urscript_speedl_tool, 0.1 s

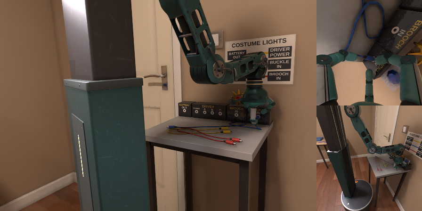R 414 224 898, 33 81 48, 45 -58 67, 42, tips 0 -40 139, 21 12 136, -21 12 137. Base. Camera 273, -1 18 98, 100 5 0

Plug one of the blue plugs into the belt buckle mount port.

speedl(in_tool([0.124, -0.051, -0.118, -0.07, 0.52, -0.65]), a=5)
rq_move(189)
set_thumb([0.000, 0.047, -0.011])
set_index([0.000, 0.000, 0.000])
set_middle([0.000, 0.000, 0.000])
set_base([0.000, 0.000, 0.00])
